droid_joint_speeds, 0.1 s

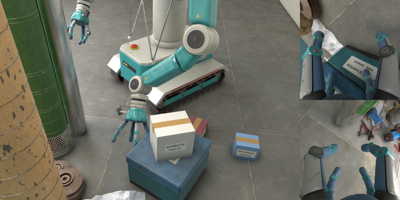R joints 24 47 -45 126 6 -52 124, 419 -162 306, 55 37 -75, 58 -82 1, 66, tips 0 -40 123, 39 0 123, 0 40 123, -40 0 123. L joints 38 33 -61 68 -16 -63 141, 458 350 95, 50 44 -75, -30 -72 -63, 125, tips 0 72 123, 73 0 123, 0 -66 127, -57 0 128. Torso joints 26. Camera 824 950 840, -47 -63 -61, -80 60 0

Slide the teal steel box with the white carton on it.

[0.01, 0.01, 0.01, 0.02, 0.01, -0.02, 0.00, 0.47, 0.000, 0.000, 0.000, 0.000, 0.000, 0.000, 0.000, 0.000, 0.000, 0.000, 0.000, 0.000, -0.01, 0.18, 0.01, -0.04, 0.09, 0.10, 0.14, 0.00, 0.000, 0.000, 0.000, 0.000, 0.000, 0.000, 0.000, -0.015, -0.014, -0.027, 0.000, -0.021, -0.006]
